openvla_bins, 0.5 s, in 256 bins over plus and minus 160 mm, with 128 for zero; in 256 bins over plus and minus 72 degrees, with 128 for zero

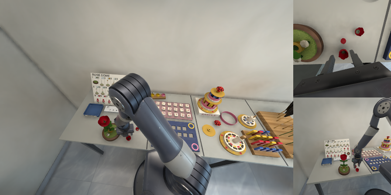R -142 275 757, 0 64 77, 99 -12 10, 50. Base. Head 6 50. Camera 824, 0 -64 -77

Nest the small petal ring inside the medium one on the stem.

131 151 140 128 127 128 117 128 128 128 128 128
